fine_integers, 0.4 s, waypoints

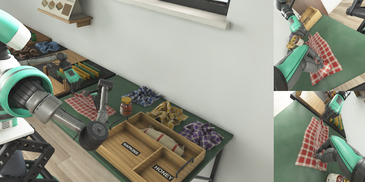R 451 -102 66, 7 -2 -100, 21 98 -1, 0, tips 14 39 125, 16 53 126, 7 45 63, -10 43 56, -22 42 51. L 440 126 68, 6 0 -100, 4 100 0, 0, tips 15 -36 125, 18 -50 125, 6 -45 63, -10 -43 56, -22 -42 51. Base. Camera -244 -1051 888, 62 58 -52, 70 -71 5
45135,-10155,6638,3193,30558,-195,0,1378,3898,12492,1637,5294,12603,651,4498,6297,-990,4348,5572,-2204,4195,5081,44002,12594,6758,620,30793,2,0,1542,-3647,12521,1828,-4974,12525,602,-4536,6295,-1010,-4270,5568,-2183,-4189,5112,0,0,0

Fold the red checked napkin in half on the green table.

43100,-10192,4155,3250,31058,-140,0,1663,5921,11707,2003,3296,11770,652,4507,6299,-1031,4306,5588,-2150,4148,5093,41944,12523,4309,1149,31257,15,0,1663,-5738,11753,1981,-3200,11717,603,-4544,6297,-1063,-4208,5601,-2144,-4187,5120,1,-3,1
